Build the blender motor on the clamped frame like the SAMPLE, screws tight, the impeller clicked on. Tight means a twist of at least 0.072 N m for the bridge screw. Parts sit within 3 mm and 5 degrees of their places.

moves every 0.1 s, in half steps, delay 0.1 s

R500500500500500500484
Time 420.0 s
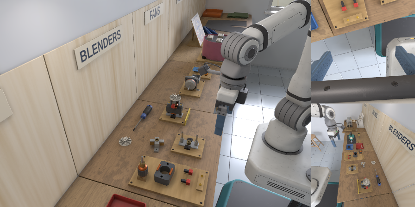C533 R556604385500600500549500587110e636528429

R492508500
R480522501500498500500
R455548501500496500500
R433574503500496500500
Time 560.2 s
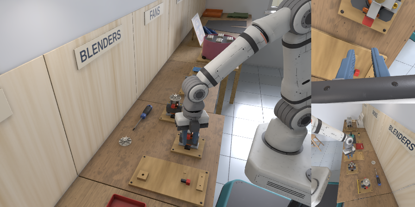C533 R535646404500600500597500524028e609534425

R495532425500418500500
R495532425498418500500
R496534427498420500500
R496536435498428500500
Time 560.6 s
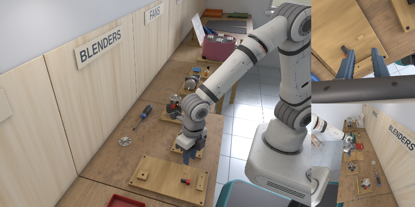C533 R534653388500600500566500575028e603537417

R496536445500440500500
R497532466500460500500
R499526482500480500500
R500514494
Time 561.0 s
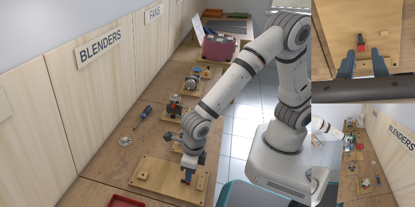C533 R533660378500600501533499594028e597541410

hold
hold
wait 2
R500510500
R502520500
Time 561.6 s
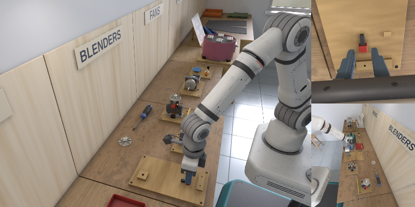C533 R533661378500600500532500595028e596542410

R502526500
R502522500
R500518500
R500514500
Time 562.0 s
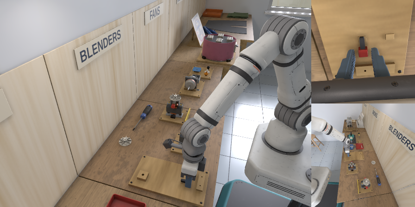C533 R533666378500600500532500595028e594544408

hold
hold
R500498500498500500472
hold
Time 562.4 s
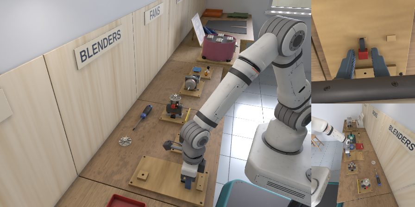C533 R533668378500600500532500595028e593545408

hold
hold
hold
hold
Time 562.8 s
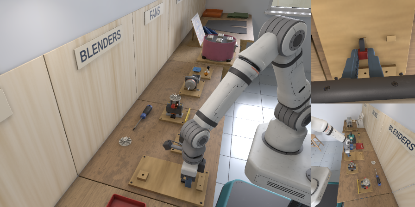C533 R533667378500600500532501595015e593544408

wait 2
R500482502
R501460506500498500500
R503430522500486500500
R506412542502472500500
